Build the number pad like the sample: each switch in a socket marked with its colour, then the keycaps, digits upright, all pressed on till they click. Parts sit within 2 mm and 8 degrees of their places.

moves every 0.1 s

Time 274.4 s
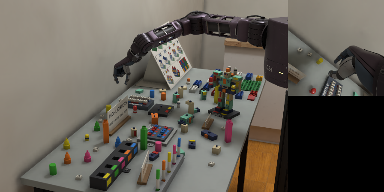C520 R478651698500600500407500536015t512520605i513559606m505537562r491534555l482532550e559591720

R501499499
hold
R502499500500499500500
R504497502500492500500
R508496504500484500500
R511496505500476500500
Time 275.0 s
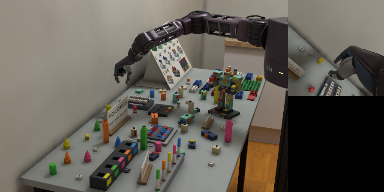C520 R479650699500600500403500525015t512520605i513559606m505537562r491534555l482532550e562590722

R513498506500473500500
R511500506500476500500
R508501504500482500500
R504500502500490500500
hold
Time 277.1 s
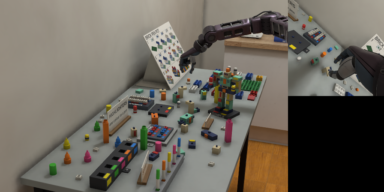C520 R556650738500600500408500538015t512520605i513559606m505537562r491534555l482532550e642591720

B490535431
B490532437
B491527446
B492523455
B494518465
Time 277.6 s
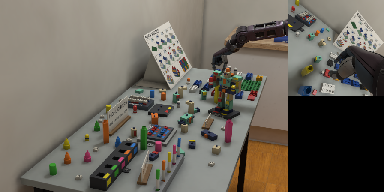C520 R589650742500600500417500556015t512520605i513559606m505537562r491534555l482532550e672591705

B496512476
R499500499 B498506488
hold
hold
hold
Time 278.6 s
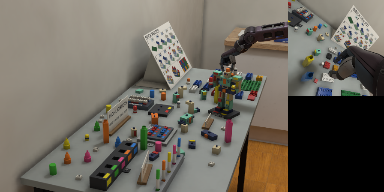C520 R599650741500600500421500561015t512520605i513559606m505537562r491534555l482532550e677591701

R509520495500483500500
R514531493500475500500
R516536493500473500500
R513532494501477500500
R508523495501483501500
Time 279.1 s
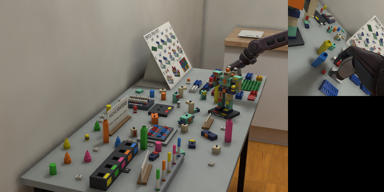C520 R605666739500600500403500524015t512520605i513559606m505537562r491534555l482532550e678594701

R504513497500490501500
hold
hold
hold
R500499498
R500499498501502499500
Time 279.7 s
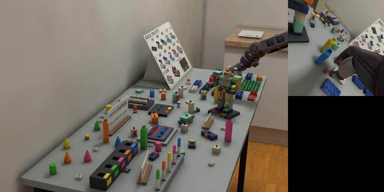C520 R606669738500600500402500518015t512520605i513559606m505537562r491534555l482532550e677595701

R499500500501510499500
R498503502500518499500
R497509503500524500500
R497515503501524500500
R497521501501515501500
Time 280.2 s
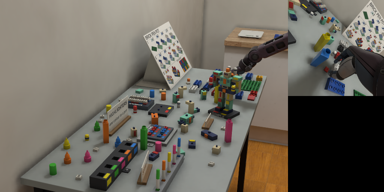C520 R605672740501600500412501547015t512520605i513559606m505537562r491534555l482532550e676595701

R499526500500506500500
R500523499
R500516499
R501509499
R501504499
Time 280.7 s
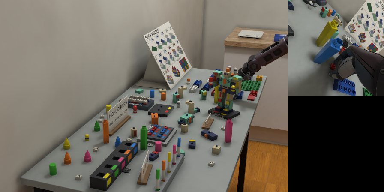C520 R605683740501600500414501552015t512520605i513559606m505537562r491534555l482532550e671599701

R500501498
hold
Ri500500499
hold
Rt500505500i500494500
Ri500496500
Rt500505500i500496500
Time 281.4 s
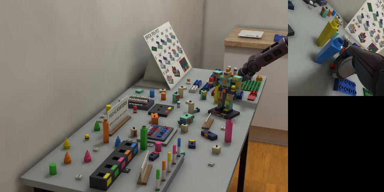C520 R605683740501600500414500552012t512522605i513556606m505537562r491534555l482532550e670599701

Rt500504500i500494500
Rt500504500
Rt500505500i501495500
Rt500502499
Rt501508498i502491497m500500499r500500499l501501499
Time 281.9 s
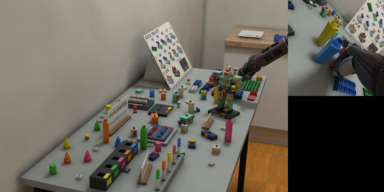C520 R605683740501600500414500552005t512527605i513552606m505537562r491534555l482532550e671599701

Rt501513495i502485494m500500497r500500497l501500498
Rt501515495i502484494l501500498
Rt502516495m500500497l501500498
R500496499m500500497r500500498l501500498
R500491499r500500498l500500498
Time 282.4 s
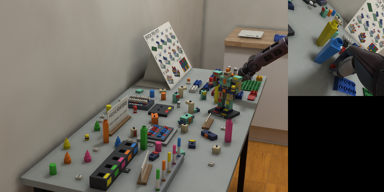C520 R605682740501600500414501552003t512528604i513549605m505537559r492534552l483533547e671599701

R500479498501500500500m500500497r500500498l500500498
R499466498
R499453497501500500500m500500498r500500498l500500498
R498447495502500499500m500500498r500501498
R492446488506499496500
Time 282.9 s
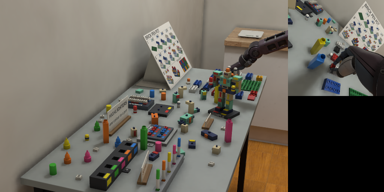C520 R605664740501600503414500552003t512528604i513550605m505537555r492534549l482533544e680593700

R486448481511499493500m500500498r500501499l500501499
R481450476512499493500
R479452474509499494500
R478452473505499496500m500501499r500501499l500501499
R478454473
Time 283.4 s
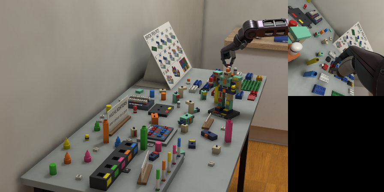C520 R596637729511598519414500550003t512528604i513550605m505537553r492535548l482534543e678589701

R477457471499499500500
R475463469498498501500
R471476464496498502500
R467489459495498503500
R464497456494498503500e468483498
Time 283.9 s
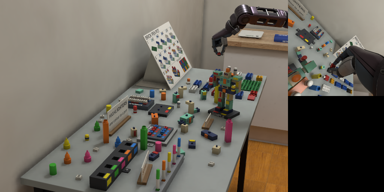C520 R581622711508599515412500548003t512528604i513550605m505538553r492535547l482535543e665586702

R464500456494498503500
R465503457494498503500
R466510456494498503500
R467518459494498503500
R469525461495498503500
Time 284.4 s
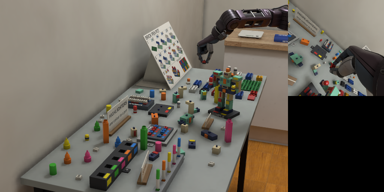C520 R562626689503600504411501545003t512528604i513550605m505538553r492535547l482535543e646582699

R469529461497498502500
R469530461498498501500e461510486
R469530461499498501500e461509483
R469530461500498501500
R470530461500498500500
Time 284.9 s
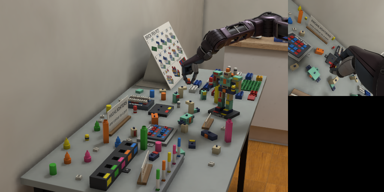C520 R546642668501600501409501542003t512528604i513550605m505538553r492535547l482535543e626588691

R470528461500498500500
R469529461500498501500
R469530461500498501500
R470530461500498501500e468518464
R470530461500498501500t503515495r499501499l500501500e468518459
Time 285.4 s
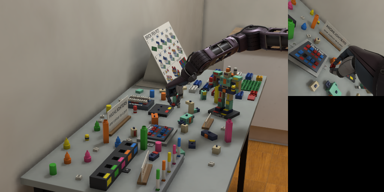C520 R529658648501600500408501538003t512528604i513550605m505538553r492535547l482535543e607598675

R471532463
R474534467500499501500
R481530476
R489525485501499500500
R496514494
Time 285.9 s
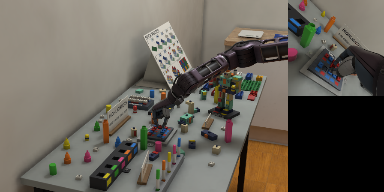C520 R518673634501600500407501537003t514528605i513550605m505538553r491536547l481535543e597609655

R499504498
R500500500500500501500
hold
R501500499
R504500498500498501500
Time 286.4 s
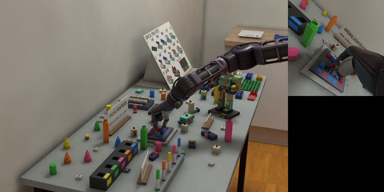C520 R517675633501600501407500536003t514528605i513550605m505538553r491536547l481535543e597610654

R506500497499497501500
R505500498
R503499498500499500500
R501499499
hold
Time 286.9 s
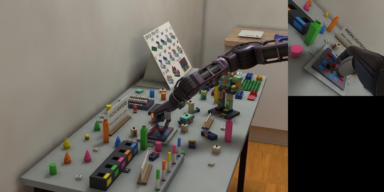C520 R518676633500600500406500533003t514528605i513550605m505538553r491536547l481535543e598610656

R500500499
R499502497
R498504495t501516494
R499504496
R500504498
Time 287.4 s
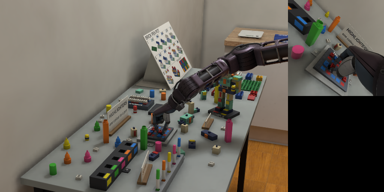C520 R518677632500600500406500533003t513528604i513550605m505538553r491536547l481535543e597611654

R501503499
hold
hold
hold
R501498499
R501496499500501500500
